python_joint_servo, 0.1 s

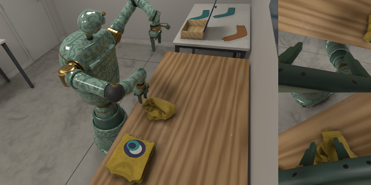R joints 98 13 -110 109 -122 85 -96, 378 -14 71, 0 0 -100, 21 98 0, 45. L joints -11 122 31 124 148 -96 74, 374 313 299, 0 0 -100, 0 -100 0, 110. Torso joints 306. Base. Camera 823 -807 947, -38 64 -66, 91 40 -13
right.servo_j([1.715, 0.234, -1.916, 1.907, -2.123, 1.484, -1.670])
right.gripper.move(0.045)
left.servo_j([-0.186, 2.127, 0.533, 2.171, 2.587, -1.668, 1.298])
left.gripper.move(0.110)
torso.move(0.306)
base.move(0.000, 0.000, 0.000)

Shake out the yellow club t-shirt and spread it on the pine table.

right.servo_j([1.708, 0.232, -1.920, 1.901, -2.128, 1.479, -1.669])
